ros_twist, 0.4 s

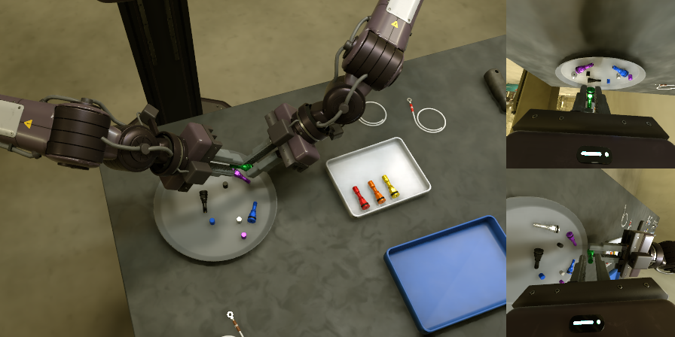R 440 33 96, -1 73 -68, -20 66 72, 17. L 440 72 68, 0 -77 -64, 100 0 0, 15. Base. Camera 837 -70 824, -45 17 -88, 32 95 1

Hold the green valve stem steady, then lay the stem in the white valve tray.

right_twist: {linear: {x: 0.001, y: -0.002, z: 0.003}, angular: {x: 0.04, y: -1.64, z: 1.51}}
right_gripper: {position: 0.017}
left_twist: {linear: {x: 0.000, y: 0.000, z: 0.000}, angular: {x: 0.00, y: 0.00, z: 0.00}}
left_gripper: {position: 0.000}
cmd_vel: {linear: {x: 0.000, y: 0.000}, angular: {z: 0.000}}
